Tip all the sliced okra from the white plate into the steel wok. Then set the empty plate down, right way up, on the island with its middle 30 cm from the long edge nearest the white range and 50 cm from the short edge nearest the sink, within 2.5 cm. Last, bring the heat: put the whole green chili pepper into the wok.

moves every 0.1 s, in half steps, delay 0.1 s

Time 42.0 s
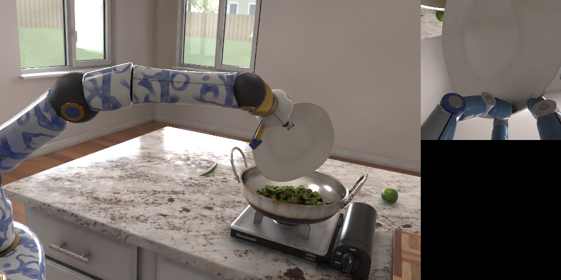C517 R554556478550536578448440561042t500515626i514534653m480528656e442540424

R496494501498500498500
R492492502491498496500
R487486505483496495500
R481482506476494493500
R475476507467492490500
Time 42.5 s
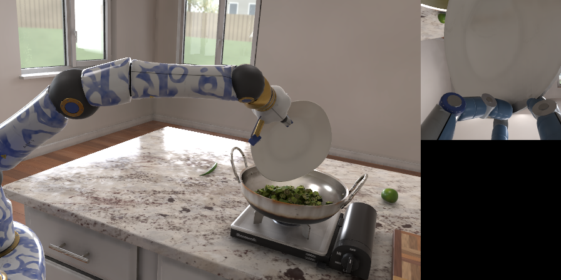C517 R552555479550544575445449566042t500516625i514534653m480528656e440538426

R468472511459490490500
R464470516452490487500
R461472520448490484500
R460472525445492483500
R461476529445494481500
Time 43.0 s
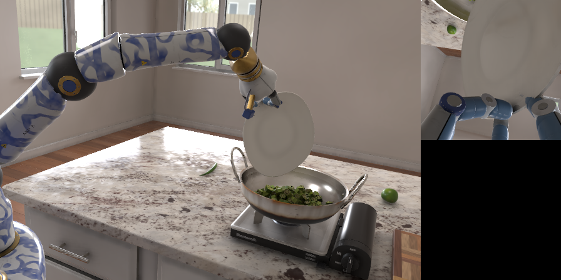C517 R544549482549564559435482574041t500515626i514533654m480529656e436532434

R462480533445496479500
R463484536446496479500
R460486541446498477500
R458490544448498476500
R449494549452498475500
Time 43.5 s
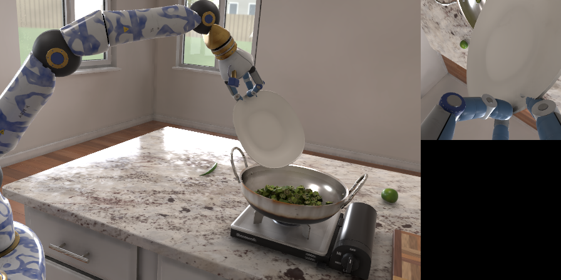C517 R534546491562575523434534567042t500515626i513534653m480529656e421521450

R442500557456496476500
R432506563461496480500
R425514571465496481500
R416520577470494482500
R407524583474492483500
